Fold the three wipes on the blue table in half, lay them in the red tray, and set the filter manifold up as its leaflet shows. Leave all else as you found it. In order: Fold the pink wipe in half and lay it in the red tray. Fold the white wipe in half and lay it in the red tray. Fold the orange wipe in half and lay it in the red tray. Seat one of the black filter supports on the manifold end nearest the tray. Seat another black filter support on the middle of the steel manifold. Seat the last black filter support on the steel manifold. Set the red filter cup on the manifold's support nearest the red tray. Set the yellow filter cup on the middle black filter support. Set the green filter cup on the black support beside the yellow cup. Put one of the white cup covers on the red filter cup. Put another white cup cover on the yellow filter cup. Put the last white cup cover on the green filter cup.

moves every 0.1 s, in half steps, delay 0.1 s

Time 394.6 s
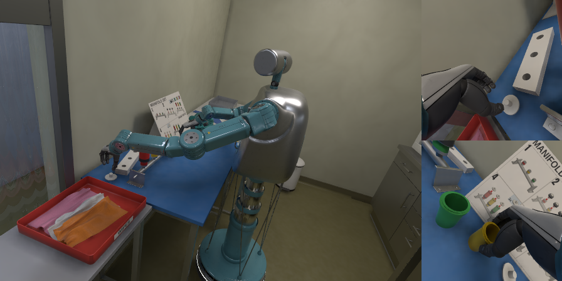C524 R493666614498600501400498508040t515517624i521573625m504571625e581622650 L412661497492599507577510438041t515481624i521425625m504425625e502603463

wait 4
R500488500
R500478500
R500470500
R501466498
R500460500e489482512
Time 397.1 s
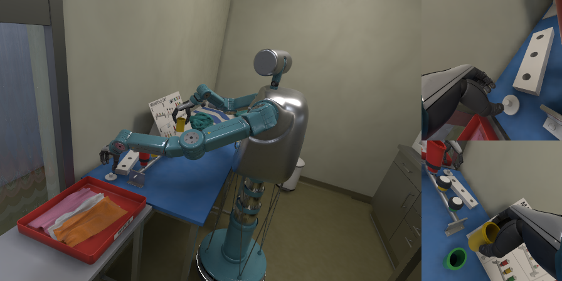C524 R479630586498600500401498490040t515517624i521573625m504571625e553610636 L412661497492599507577510438041t515481624i521425625m504425625e502603463

R470488435500488500500
R470492435500488500500
R471494437499490502500
R471496437500490503500
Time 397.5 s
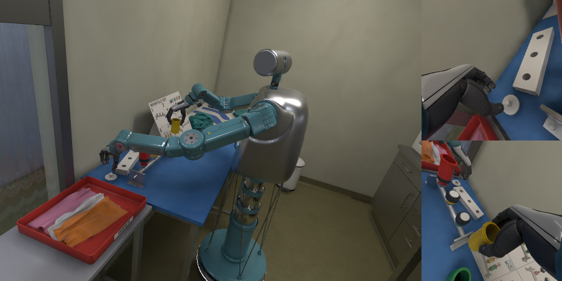C524 R474629574498600500402498482040t515517624i521573625m504571625e545606626 L412661497492599507577510438041t515481624i521425625m504425625e502603462

R473500439499490502500
R474500437500492500500
R474500440500492500500
R476500441499492502500e476468461
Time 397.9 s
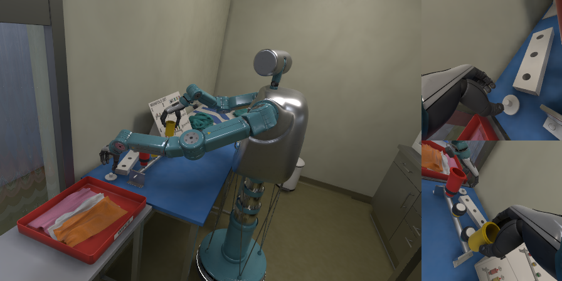C524 R468628561498600500403498476040t515517624i521573625m504571625e540603615 L412661497492599507577510438041t515481624i521425625m504425625e502603462

R476500444499492502500e477456471
R477500447499492502500e478454469
R478500448500492500500e481460464
R480500452500492500500e483464461
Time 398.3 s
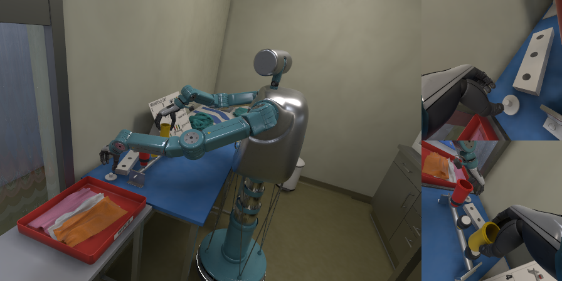C524 R463629549498600499405497470040t515517624i521573625m504571625e535594608 L412661497492599507577510438041t515481624i521425625m504425625e502603463

R480500456500494500500e488466462
R482500460499494502500e490468463
R485502462e492474463
R486508468499496502500e494478467
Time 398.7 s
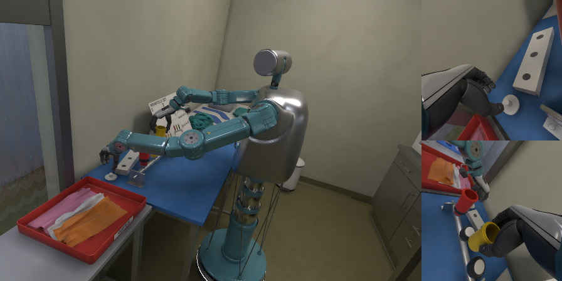C524 R459629539498600499406497466040t515517624i521573625m504571625e533587600 L412661497492599507577510438041t515481624i521425625m504425625e502603463

R486514471e496478468
R489518475500498500500e499486467
R492516480e501494471
R495510489
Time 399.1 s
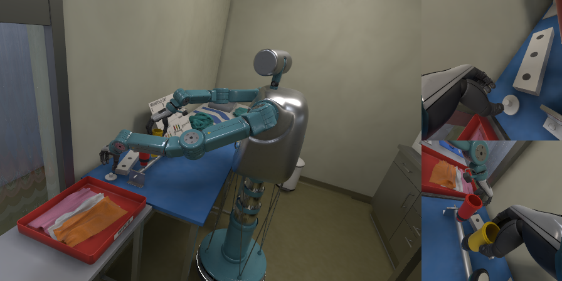C524 R456632534498600499407497464040t515517624i521573625m504571625e533584593 L412661497492599507577510438041t515481624i521425625m504425625e502603463

R498502496
hold
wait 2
R500502500
Re499494502
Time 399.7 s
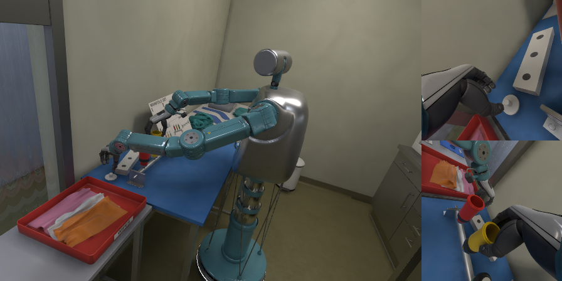C524 R456632533497600499407497464040t515517624i521573625m504571625e533584592 L412661497492599507577510438041t515481624i521425625m504425625e502603463

R499504502
hold
R497504500e500494497
R498506499
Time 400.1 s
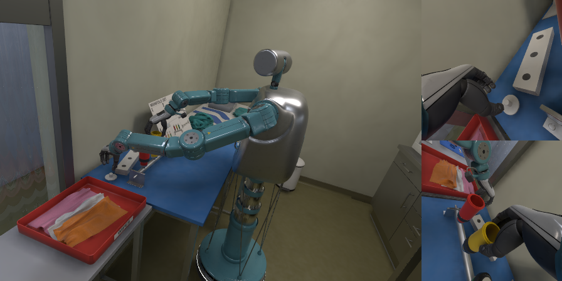C524 R456633533498600499407497464040t515517624i521573625m504571625e532583592 L412661497492599507577510438041t515481624i521425625m504425625e502603462

R500506500
R502506501
R499506502
R500506500
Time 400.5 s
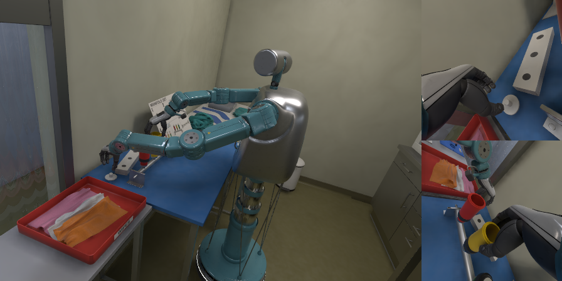C524 R456634533497600499407497464040t515517624i521573625m504571625e533584592 L412661497492599507577510438041t515481624i521425625m504425625e502603463

R501508498
R500506500
R499506502
R500506500
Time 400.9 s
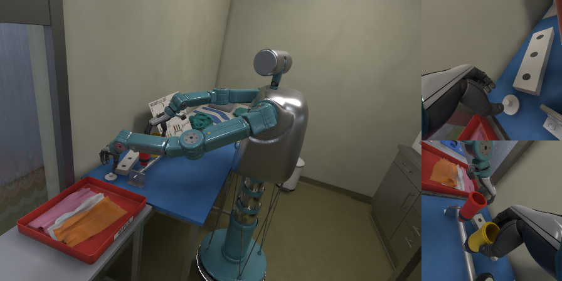C524 R456636533498600499407497464040t515517624i521573625m504571625e533584592 L412661497492599507577510438041t515481624i521425625m504425625e502603463

R500506500t500520496i500486497
R500506500
R500506500
hold
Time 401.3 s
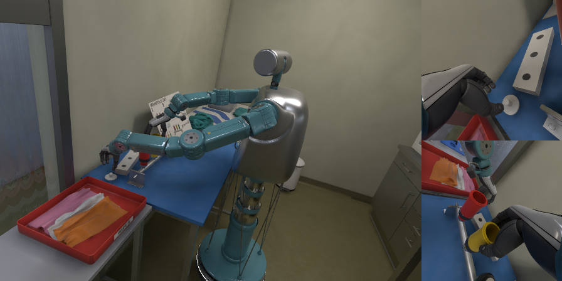C524 R456637533497600499407497464040t515517624i521573625m504571625e533585592 L412661497492599507577510438041t515481624i521425625m504425625e502603463

R500504500
hold
R500504500
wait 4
Rt501511499i500493499m500496499
Rt501500500i500499500m500499500
Rt500499500i500501500m500501500
Rt500499500i500502500m500502500
Rt500499500i500502500m500503500
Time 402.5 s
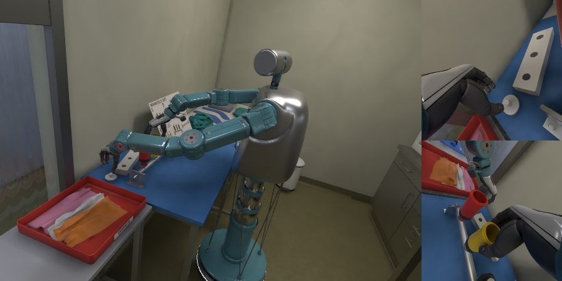C524 R455638533497600499407497464044t515514624i522574625m504572625e533585592 L412661497492599507577510438041t515481624i521425625m504425625e502603463

Rt500498500i500503500m500503500
Rt500492500i500508500m500511500
Rt500488500i500513500m500515500
Ri499513500m500514500
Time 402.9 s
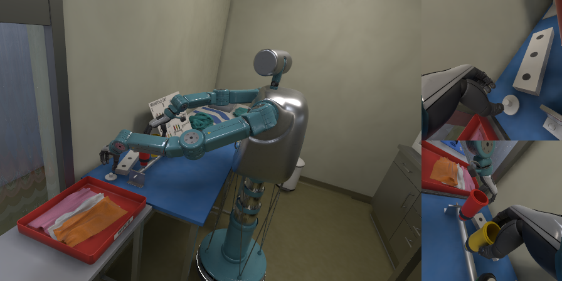C524 R456638533497600499407497464055t514510625i522580626m504579626e533585592 L412661497492599507577510438041t515481624i521425625m504425625e502603463

Rt501495500
hold
hold
hold
hold
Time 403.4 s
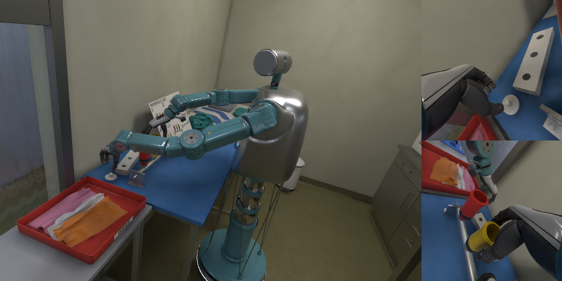C524 R456638533497600499407497464073t515503625i521591626m504590626e533585592 L412661497492599507577510438041t515481624i521425625m504425625e502603463

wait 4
R500492500
R500482500
R500474500
R500470500
R500466500
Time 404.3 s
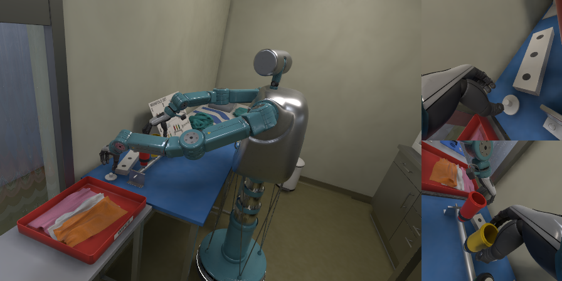C524 R456634533497600499407497464073t515503625i521591626m504590626e532583592 L412661497492599507577510438041t515481624i521425625m504425625e502603463

R502464501
R500462503
R504464505
R508472513500502500500
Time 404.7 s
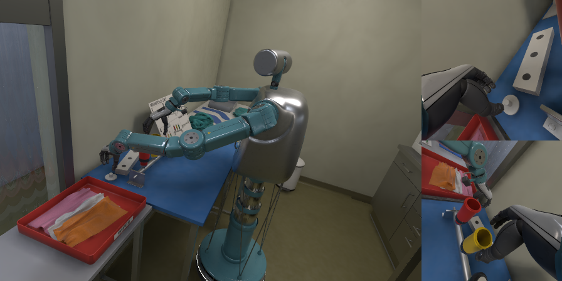C524 R456626533497600499407497464073t515503625i521591626m504590626e532580594 L412661497492599507577510438041t515481624i521425625m504425625e502603463

R514482522500506500500
R520488534500508500500e500490552
R527492544500510500500
R531494549500510500500
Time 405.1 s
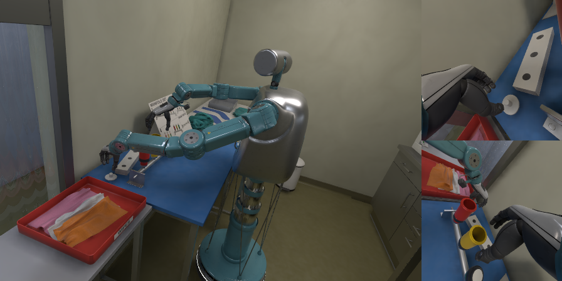C524 R459623539497600499405497468073t515503625i521591626m504590626e532578604 L412661497492599507577510438041t515481624i521425625m504425625e502603463

R531498549501510498500
R530502548501508498500
R531506546501508498500
R531508549500510497500
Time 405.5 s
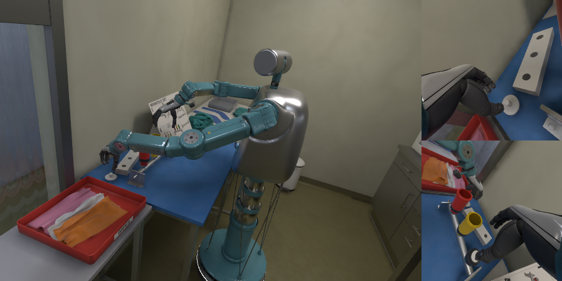C524 R466622549497600500403497475073t515503625i521591626m504590626e534579617 L412661497492599507577510438041t515481624i521425625m504425625e502603463

R530510551498510499500e513500551
R528512550500510500500
R530514548500510500500
R531516549501510498500
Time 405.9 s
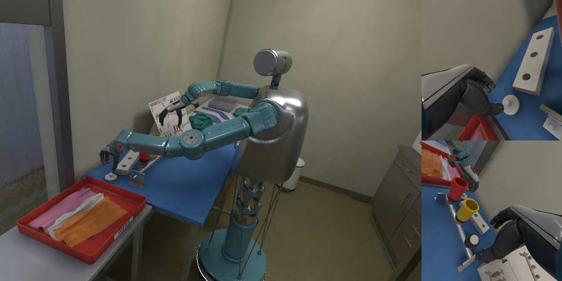C524 R472624559497600499402497482073t515503625i521591626m504590626e537580628 L412661497492599507577510438041t515481624i521425625m504425625e502603463

R530518551501508498500
R528518550501508498500
R528520547500510500500
R529522545500510500500
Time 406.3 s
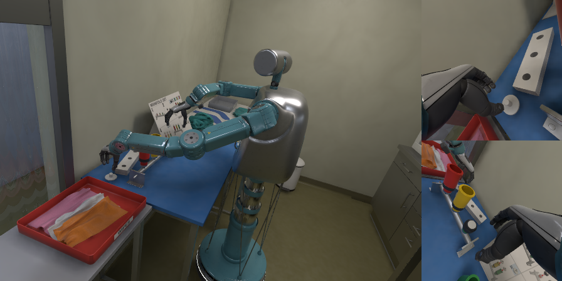C524 R478628570497600500401497489073t515503625i521591626m504590626e543582637 L412661497492599507577510438041t515481624i521425625m504425625e502603463

R529524545501508498500
R529528545501508498500e528508537
R529532543500508500500e529510535
R527534541500508500500
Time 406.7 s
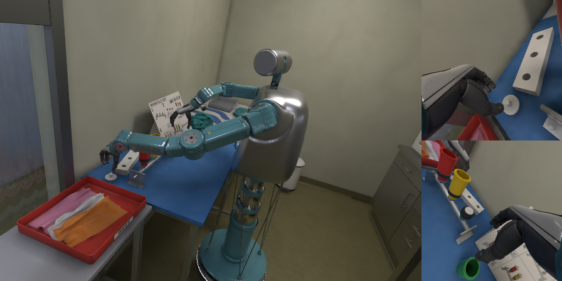C524 R484634579497600500400497495073t515503625i521591626m504590626e549585645 L412661497492599507577510438041t515481624i521425625m504425625e502603463

R525536537498508499500
R521538532500506497500
R516540526501506498500
R513544519
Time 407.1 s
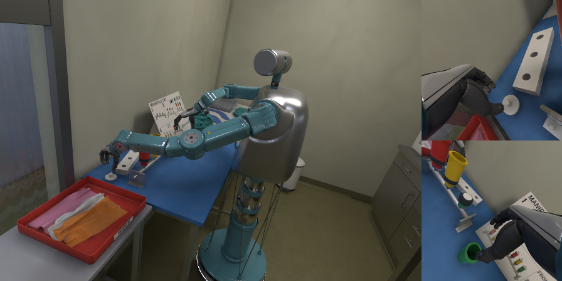C524 R489641587498600500400498500073t515503625i521591626m504590626e554589650 L412661497492599507577510438041t515481624i521425625m504425625e502603463

R511544515
R506546512
R503546507
R502544504e504518498
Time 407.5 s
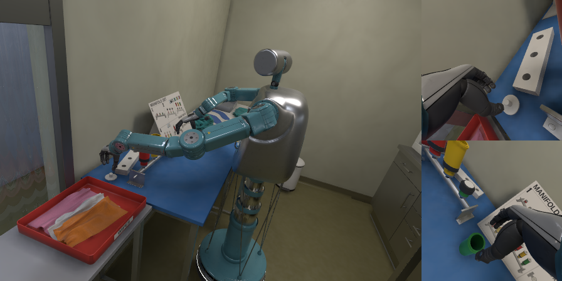C524 R491651590498600500400498501073t515503625i521591626m504590626e557594651 L412661497492599507577510438041t515481624i521425625m504425625e502603463

R502540501e502514497
R500538500e502516494
R498536499e503518492
R500534500e502518494
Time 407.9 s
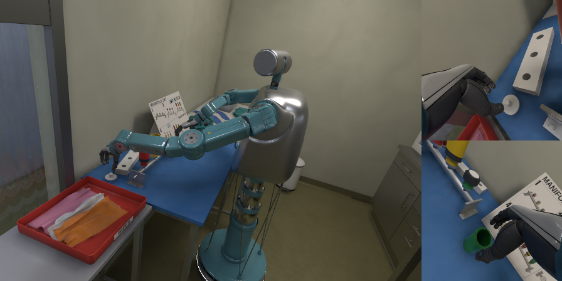C524 R491659590498600500400498501073t515503625i521591626m504590626e557598650 L412661497492599507577510438041t515481624i521425625m504425625e502603463

R500530500e503516495
R500526500e503514495
R500520500e502510497
R500512500e501506498
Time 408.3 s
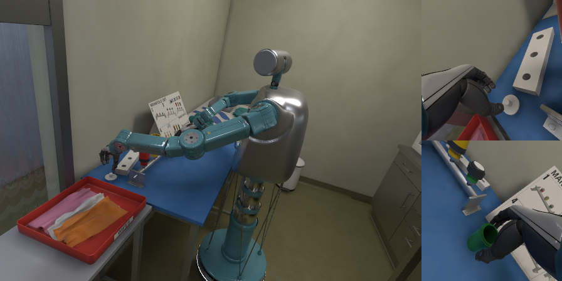C524 R491665590498600500400498501073t515503625i521591626m504590626e558601649 L412661497492599507577510438041t515481624i521425625m504425625e502603463

Re500502500
R500500500
hold
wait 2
Rt500504500i500496500m500495500
